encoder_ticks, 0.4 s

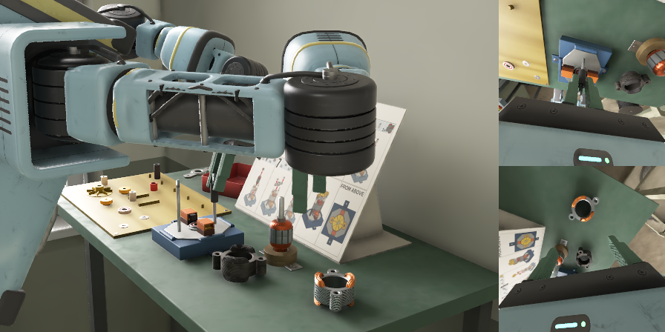R joints 118 69 -84 124 -88 94 -65, 414 -319 160, 0 0 -100, -87 -50 0, 94. L joints 125 3 -105 81 116 -83 67, 438 -39 104, -31 3 -95, -9 -100 0, 14. Torso joints 381. Base. Camera -297 -1055 500, 60 75 -28, 78 -63 0
3387,2837,1094,3462,1052,3122,1310,94,3470,2079,848,2965,3370,1109,2815,14,381,0,0,2048

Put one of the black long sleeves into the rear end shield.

3389,2837,1095,3462,1053,3123,1310,94,3432,2067,809,2949,3346,1155,2801,9,380,0,0,2048
